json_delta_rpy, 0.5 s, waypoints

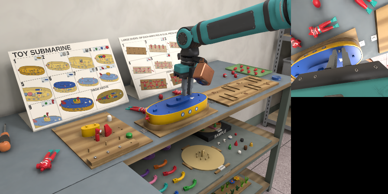R 657 -193 69, 0 0 -100, -47 -88 0, 16. Base. Camera 255 755 460, 50 -78 -38, -84 -54 -1

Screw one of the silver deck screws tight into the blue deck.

{"arm": {"position": {"x": 0.1, "y": 0.1, "z": -0.1}, "rotation": {"roll": 0.0, "pitch": 0.1, "yaw": -0.5}, "grip": 0.00}, "base": {"forward": -0.1, "left": 0.1, "turn_left": 0.0}}
